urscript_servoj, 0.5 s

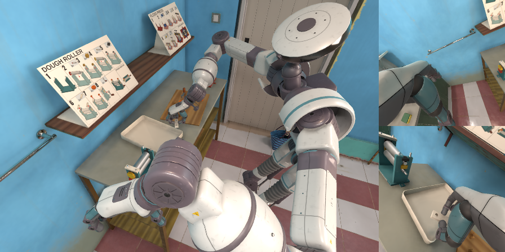R joints 114 61 -115 130 34 -65 87, 608 -211 924, 4 -1 -100, 100 0 4, 7, tips 24 38 133, 27 74 136, 9 55 79. L joints 75 67 -10 99 69 -100 13, 657 565 1295, 0 0 -100, -100 0 0, 119, tips 21 14 152, 30 -130 154, 6 -130 154. Torso joints 487. Base. Camera 516 785 1796, 1 -75 -67, -100 -1 0
servoj([1.9845, 1.0668, -1.9993, 2.2737, 0.5857, -1.1304, 1.5241]) # right
rq_move(241) # right
set_thumb([0.024, 0.038, 0.133]) # right
set_index([0.027, 0.074, 0.136]) # right
set_middle([0.009, 0.055, 0.079]) # right
servoj([1.3096, 1.1711, -0.1816, 1.7328, 1.2052, -1.7431, 0.2232]) # left
rq_move(0) # left
set_thumb([0.021, 0.014, 0.152]) # left
set_index([0.030, -0.130, 0.154]) # left
set_middle([0.006, -0.130, 0.154]) # left
set_torso([0.487])
set_base([0.000, 0.000, 0.0000])

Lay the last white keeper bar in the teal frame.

servoj([2.0768, 0.9278, -1.9950, 2.1273, 0.8037, -0.8539, 1.1539]) # right
rq_move(255) # right
set_thumb([0.024, 0.046, 0.130]) # right
set_index([0.029, 0.066, 0.132]) # right
servoj([1.3114, 1.1714, -0.1802, 1.7323, 1.2067, -1.7438, 0.2230]) # left
set_torso([0.486])
